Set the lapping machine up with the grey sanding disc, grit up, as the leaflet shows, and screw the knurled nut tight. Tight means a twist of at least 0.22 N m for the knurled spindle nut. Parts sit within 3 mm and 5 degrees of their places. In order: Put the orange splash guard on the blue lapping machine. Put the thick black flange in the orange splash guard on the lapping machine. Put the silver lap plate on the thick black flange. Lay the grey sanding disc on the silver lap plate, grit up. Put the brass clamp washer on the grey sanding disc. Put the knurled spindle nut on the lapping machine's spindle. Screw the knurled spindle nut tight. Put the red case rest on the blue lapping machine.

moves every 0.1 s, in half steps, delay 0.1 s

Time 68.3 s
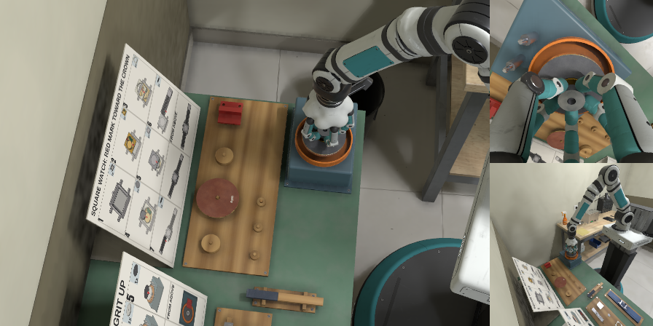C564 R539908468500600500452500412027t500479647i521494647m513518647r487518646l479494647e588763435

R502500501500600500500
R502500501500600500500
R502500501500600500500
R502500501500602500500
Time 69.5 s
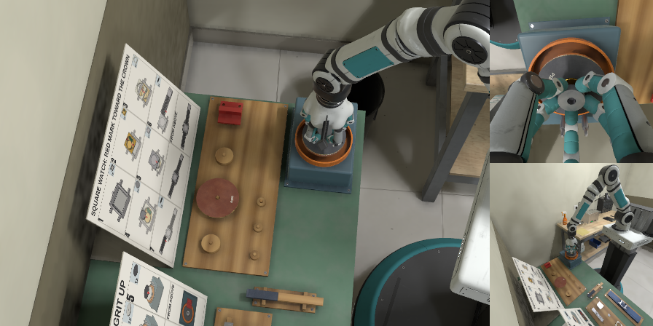C564 R539909467500600500477500597027t500479647i521493647m513518647r487518646l479493647e588763435

R504500502500566500500
R504500502500544500500
R504500502500536500500
R504500502502534501500
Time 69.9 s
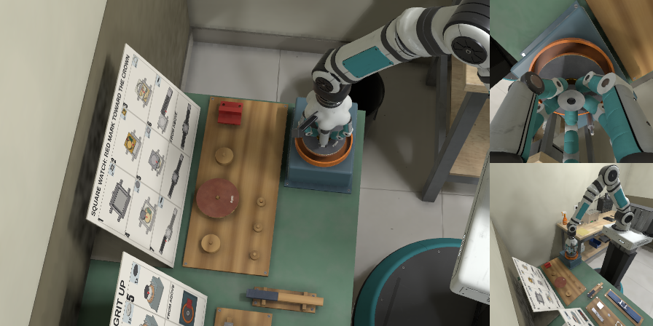C564 R539909467500600500524500597027t500479647i521493647m513518647r487518646l479493647e588763435

R504500502502532501500
R504500502500532500500
R504500502500534500500
R504500502500534500500
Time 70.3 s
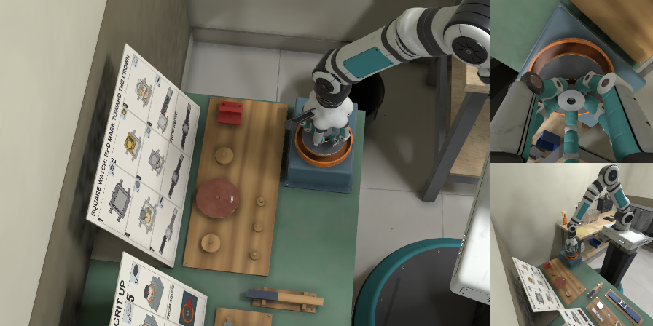C564 R539909467500600500545500589027t500479647i521493647m513517647r487518646l479493647e588763434

R504500502500534500500
R504500502500534500500
R504500502500534500500
R504500502500534500500
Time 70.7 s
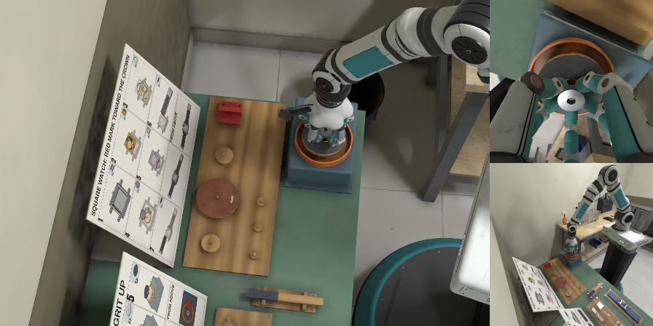C564 R539909467500600500567500574027t500479647i521493647m513517647r487518646l479493647e588763435

R504500502500556500500
R504500502500582500500
R504500502500576500500
R504500502500552500500i480507489m488481487l519509489
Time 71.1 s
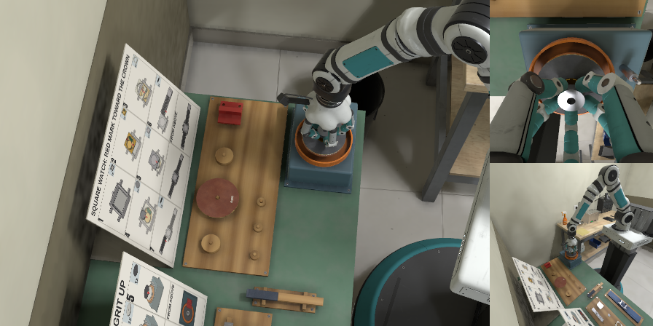C564 R539909468500600500592500538027t500479647i521493647m513518647r487518646l479493647e588763435

R504500500500538500500
R504500500500534500500
R504500502500534500500
R502500501500534500500
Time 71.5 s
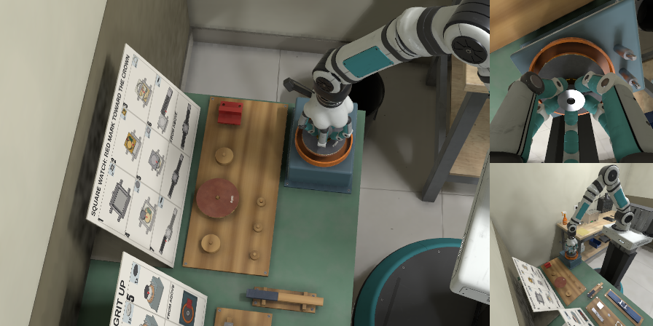C564 R539909468500600500600500505027t500479647i520493647m513517647r487518646l479493647e588763435

R503500499500530500500
R504500500500524500500
R504500502500520500500
R502500501500518500500
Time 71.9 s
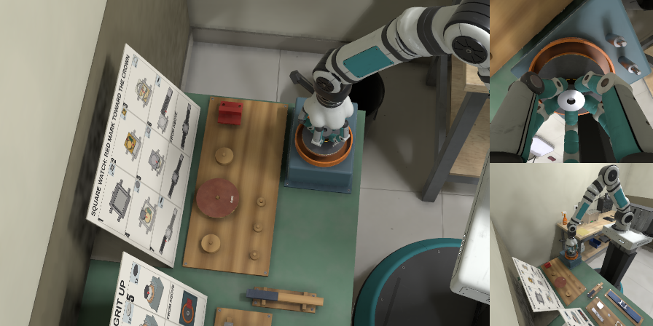C564 R539909468500600500598500482027t500479647i520493647m513517647r487518646l479493647e588763435

R503500499500518500500
R503500499500520500500
R502500501500516500500i481509489l520508489
hold
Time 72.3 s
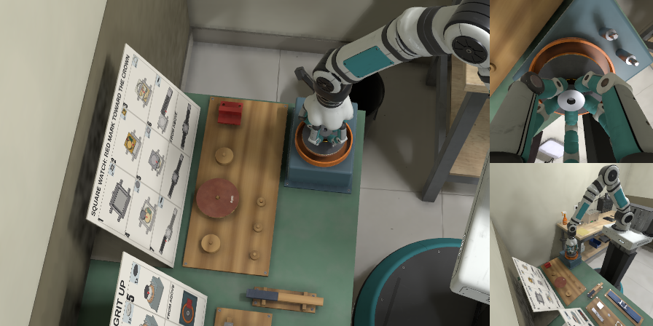C564 R539909468500600500595500467027t500479647i520493647m513517647r487518646l479494647e588763435

hold
R503500499500498500500t500511494i485506492m491485491r508487492l515506492
R503500499500496500500t500504499i495502498m497495498r503495498l505502498
R503500499500494500500t500499500i500499500m501500500r500501500l499500500
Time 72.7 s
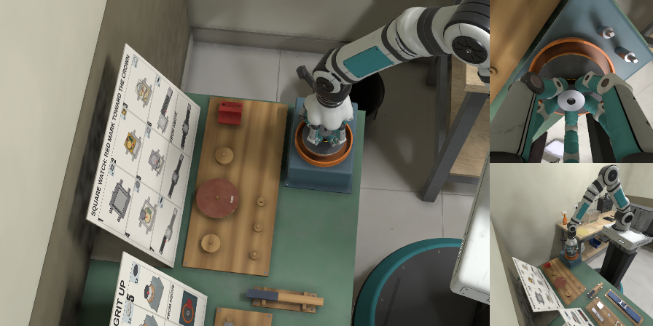C564 R539909468500600500594500465027t500479647i521493647m513518647r487518646l479493647e588763435

R503500499500490500500
R503502499500472500500i500500499m500500499r500501500l499500500
R503502499500450500500t500499500i501500500m500500499r500501500
R503500499500424500500t500497500i503499500m502502500r498502500l498500500
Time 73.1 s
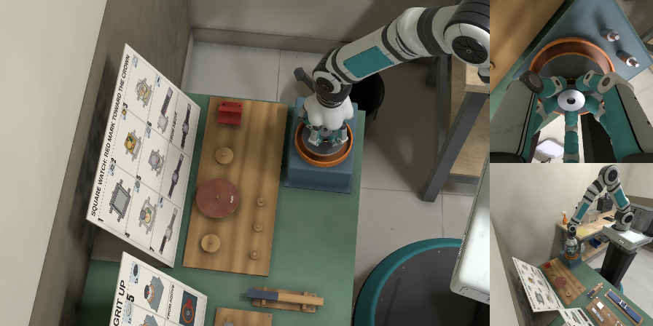C564 R539909467500600500597500476031t500477647i522492647m514519647r486519647l477492647e588763435

R502498501500406500500t500494499i505498499m504504499r497504499l495499499
R502498501500400500500m504504500r497504500l496499500
R502498501500400500500t500498500i503499500m502502500r499502500l497499500
R502498501500398500500
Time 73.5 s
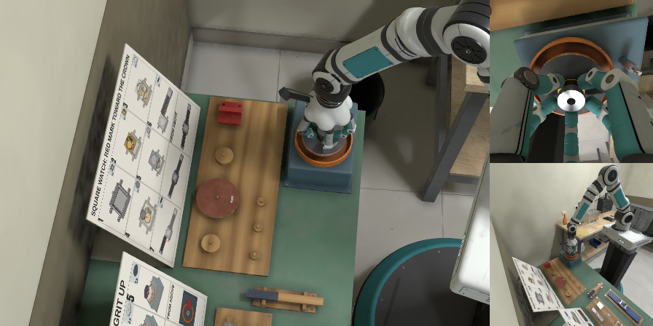C564 R539909467500600500587500550041t500471646i526491646m517523646r483523646l473492647e588763435

R502498501500398500500t500501500
R503498499500400500500
R503498499500400500500i499501500
R502498501500398500500
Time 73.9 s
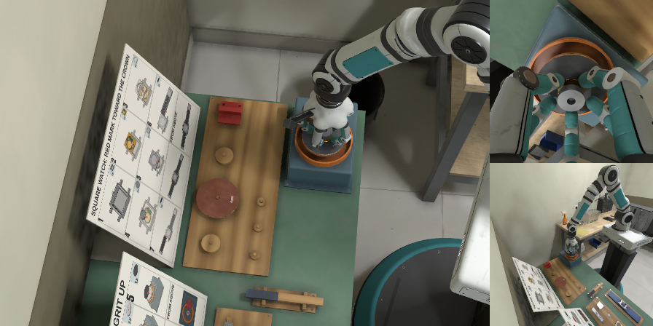C564 R539909467500600500536500593040t500472647i528491647m517523647r484523646l473491647e588763435

R502498501500398500500
R502500501500398500500
R503500499500398500500
R503498499500400500500
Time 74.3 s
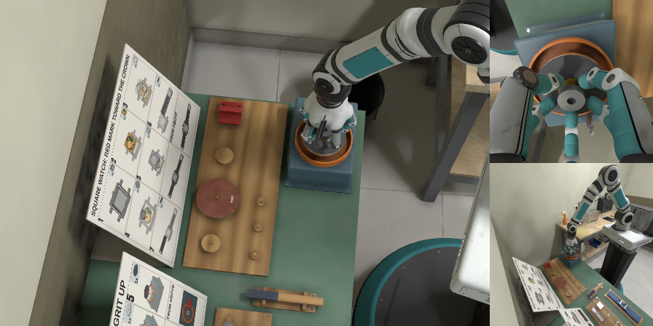C564 R539909468500600500460500592040t500472647i527492647m517523647r484523646l473491647e588763435

R502498501500400500500
R502498501500398500500
R502498501500398500500
R503498499500398500500
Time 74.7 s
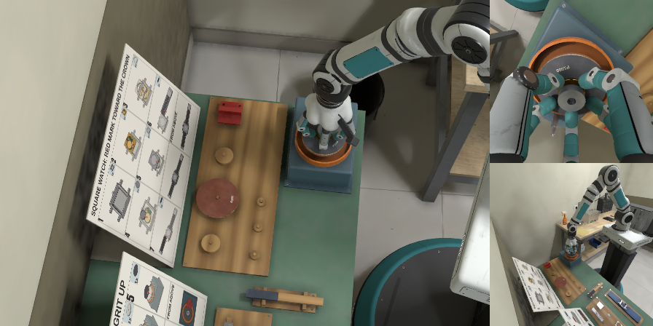C564 R539909468500600500407500537040t500472647i527492647m517523647r484523646l473491647e588763435

R503498499500398500500
R503498499500400500500
R502500501500400500500
R502500501500398500500
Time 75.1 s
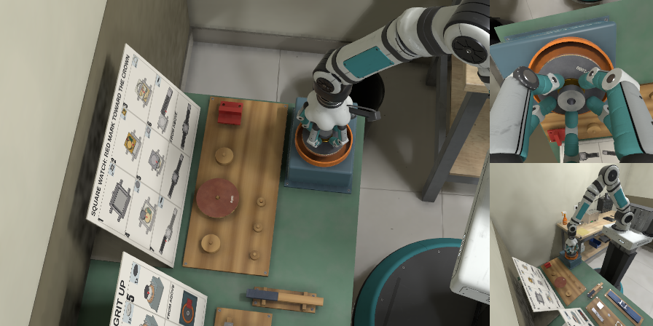C564 R539909467500600500408500461040t500472647i527492647m517523647r484523646l473491647e588763435

R502498501500398500500
R503498499500398500500
R503498499502400501500
R503498499502400501500
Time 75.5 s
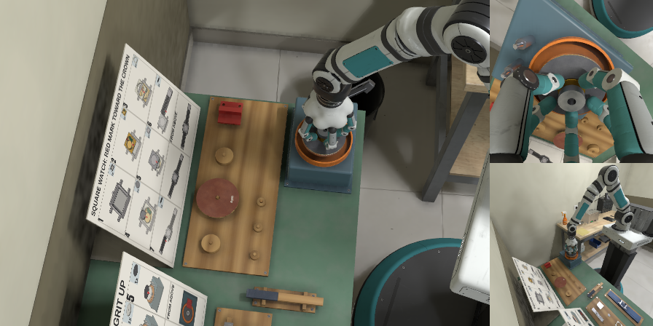C564 R539909468500600500463500407040t500472647i527492647m517523647r484523646l473491647e588763435

R502498501500398500500
R502498501500398500500
R502498501500412500500
R503498499500430500500
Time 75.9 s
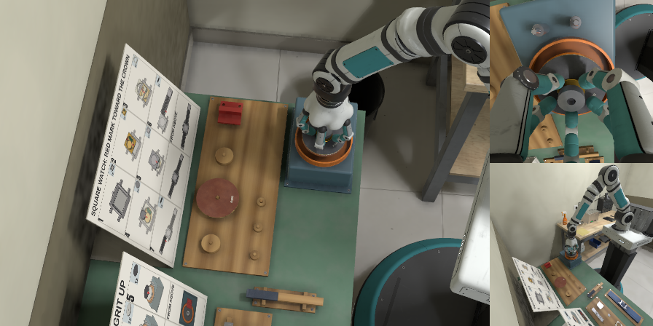C564 R539909468500600500546500411040t500472647i527492647m517523647r484523646l473491647e588763435

R503500499500458500500
R503500499500484500500
R502498501
hold
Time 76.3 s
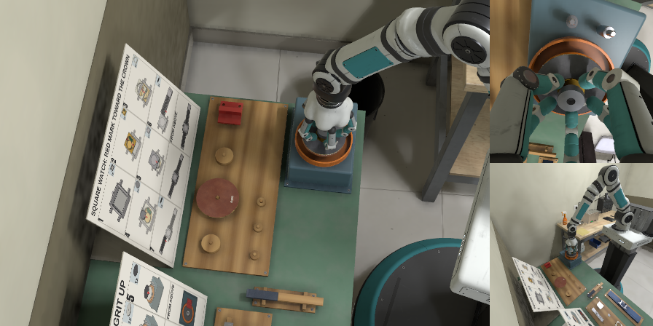C564 R539909467500600500568500427040t500472647i527492647m517523647r484523646l473491647e588763435

Rt500501500i499500500m499499500l502500500
R503498499500502500500t500504500i496501500m497497500r502497500l505501500
R503498499500504500500t500505500i495501500m497496500r503496500l506502500
R502498501500504500500t500505500i495502500m497496500l506502500
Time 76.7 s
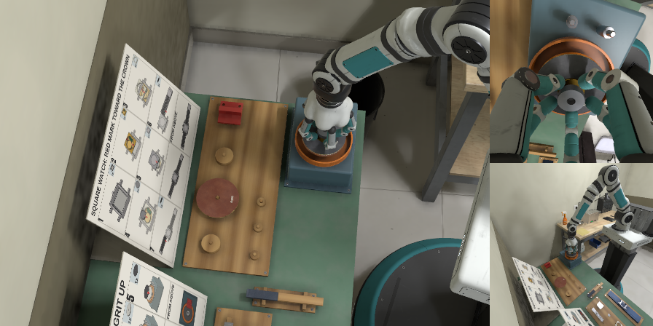C564 R539909467500600500567500426037t500474647i525492647m516521647r484522647l475492647e588763435

R502500501500506500500t500505500i495502500m497495500r503496500l506502499
R503500499499522502500t500501500i499500500m497495500r503496500l501500499
R503498499499544502500t500503498i494502497m497495497r503495498l507502497
R503500499500568500500t500509495i486505493m492490493r506490494l514504493
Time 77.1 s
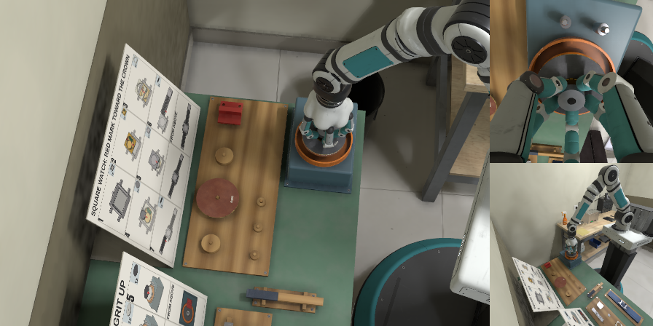C564 R539909467500600500557500418030t500477647i523492648m514518648r487519647l478493647e588763435

R502500501500588500500t500513493i483506490m489488490r508487491l518505490
R502498501500598500500t500511495i485506492m490489493r507488493l516505492
R502498501500602500500t500512495i483506491m490488492r508487492l518505491
R502498501500602500500t500513493i481506489m488485490r510484490l520506489
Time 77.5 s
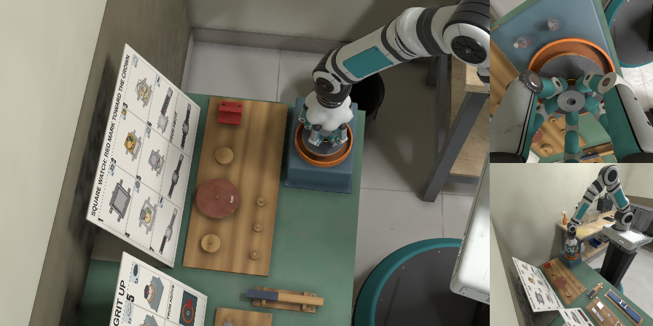C564 R539909467500600500493500400028t500478646i521493646m513518646r487518646l479493647e588763435

R503498499500602500500
R503498499500602500500
R502498501500602500500
R502498501500602500500
